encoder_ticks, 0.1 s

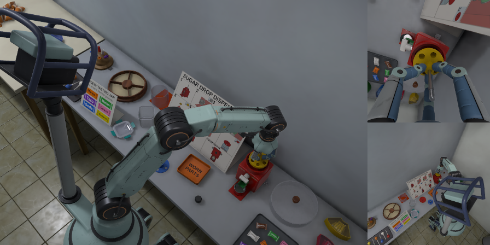R joints 30 23 75 8 69 -26, 489 -264 195, 6 1 -100, 99 -12 6, 14, tips 0 -14 147, 15 8 146, -12 7 146. Torso joints 180. Base. Camera -220 -511 1324, 44 41 -80, 69 -72 1
2390,2315,2906,2142,2833,1756,14,0,-14,147,15,8,146,-12,7,146,180,0,0,2048

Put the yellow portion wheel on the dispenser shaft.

2413,2239,3097,2253,2591,1668,0,1,-9,144,6,5,142,-5,5,144,180,0,0,2048
